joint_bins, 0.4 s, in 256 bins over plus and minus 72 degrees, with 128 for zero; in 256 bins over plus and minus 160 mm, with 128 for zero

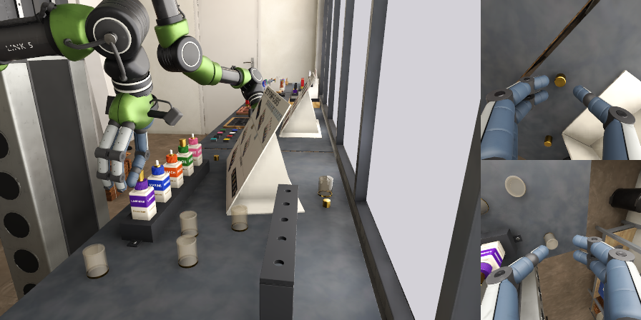R joints -9 -37 133 23 -98 104, 200 -198 182, -12 -30 -95, 1 -95 31, 33, tips 0 -26 145, 12 25 147, -12 25 146. L joints 61 9 71 33 -94 67, 323 547 47, -5 5 -100, 64 -77 -7, 34, tips 0 26 146, 12 -25 146, -12 -25 146. Torso joints 777. Base. Camera 484 -653 377, -18 93 -32, 98 18 -2

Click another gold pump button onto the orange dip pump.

128 128 128 128 128 128 69 128 128 128 128 128 128 128 128 128 128 129 121 128 133 125 59 128 125 128 128 130 128 128 131 128 128 128 128 128
